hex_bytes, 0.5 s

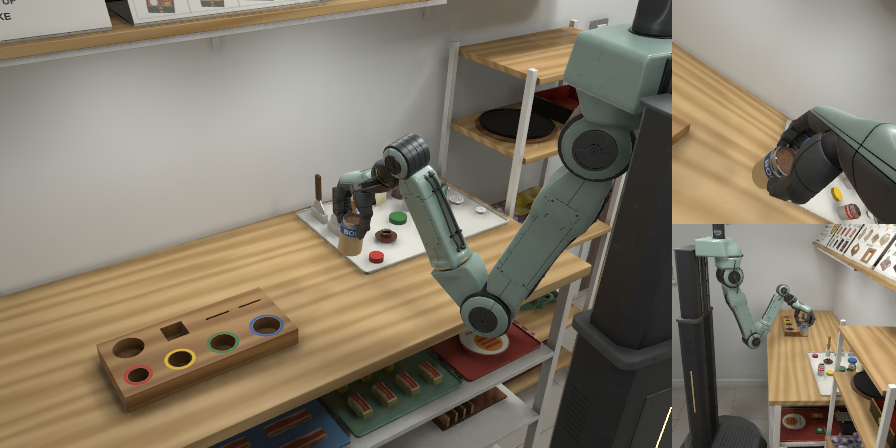R 49 751 1278, -8 99 7, -47 -10 88, 46, tips 20 22 149, 31 87 150, 8 88 150, -14 52 67. Base. Camera 928, 1 51 86, 100 -2 0

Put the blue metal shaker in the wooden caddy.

D6261182989C80F55DB9F800800800800800800800800800800800800800800800
